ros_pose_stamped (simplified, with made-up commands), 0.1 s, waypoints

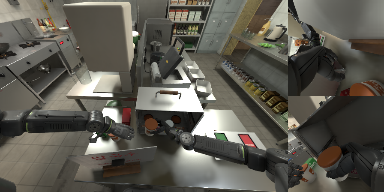R 446 -25 119, 0 93 -37, 100 -1 -2, 61, tips 12 4 105, 17 78 106, 3 78 105, -11 75 102, -23 76 91. L 387 119 124, 37 -7 -93, 29 95 5, 50, tips 12 -8 105, 18 -70 106, 3 -70 106, -11 -70 102, -23 -72 92. Base. Camera 136 4 672, 72 4 -70, 5 -100 0
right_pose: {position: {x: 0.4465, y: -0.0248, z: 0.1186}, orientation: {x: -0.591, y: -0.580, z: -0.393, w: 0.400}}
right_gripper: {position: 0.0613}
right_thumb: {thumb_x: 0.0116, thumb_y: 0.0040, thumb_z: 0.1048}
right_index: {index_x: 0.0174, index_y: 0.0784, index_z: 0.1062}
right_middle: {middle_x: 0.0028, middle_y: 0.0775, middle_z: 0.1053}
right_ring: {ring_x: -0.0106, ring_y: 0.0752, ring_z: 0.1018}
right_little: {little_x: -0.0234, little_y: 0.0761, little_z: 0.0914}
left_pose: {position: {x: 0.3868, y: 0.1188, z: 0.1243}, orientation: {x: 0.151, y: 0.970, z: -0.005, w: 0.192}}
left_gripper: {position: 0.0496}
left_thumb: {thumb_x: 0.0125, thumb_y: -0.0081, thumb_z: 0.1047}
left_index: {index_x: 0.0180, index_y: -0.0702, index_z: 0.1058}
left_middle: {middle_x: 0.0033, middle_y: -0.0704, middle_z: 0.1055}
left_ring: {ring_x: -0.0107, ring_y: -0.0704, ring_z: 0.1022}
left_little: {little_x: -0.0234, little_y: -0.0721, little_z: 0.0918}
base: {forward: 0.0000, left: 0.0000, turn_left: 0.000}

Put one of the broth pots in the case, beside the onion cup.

right_pose: {position: {x: 0.4959, y: -0.0123, z: 0.0886}, orientation: {x: -0.683, y: -0.488, z: -0.440, w: 0.319}}
right_gripper: {position: 0.0473}
right_thumb: {thumb_x: 0.0120, thumb_y: 0.0260, thumb_z: 0.1028}
right_index: {index_x: 0.0174, index_y: 0.0695, index_z: 0.1070}
right_middle: {middle_x: 0.0039, middle_y: 0.0689, middle_z: 0.1042}
right_ring: {ring_x: -0.0101, ring_y: 0.0709, ring_z: 0.1018}
right_little: {little_x: -0.0233, little_y: 0.0761, little_z: 0.0916}
left_pose: {position: {x: 0.3865, y: 0.1183, z: 0.1247}, orientation: {x: 0.151, y: 0.970, z: -0.005, w: 0.192}}
left_gripper: {position: 0.0497}
left_thumb: {thumb_x: 0.0129, thumb_y: -0.0091, thumb_z: 0.1045}
left_index: {index_x: 0.0181, index_y: -0.0700, index_z: 0.1058}
left_middle: {middle_x: 0.0033, middle_y: -0.0702, middle_z: 0.1057}
left_ring: {ring_x: -0.0106, ring_y: -0.0710, ring_z: 0.1021}
left_little: {little_x: -0.0233, little_y: -0.0721, little_z: 0.0918}
base: {forward: 0.0004, left: 0.0003, turn_left: 0.000}
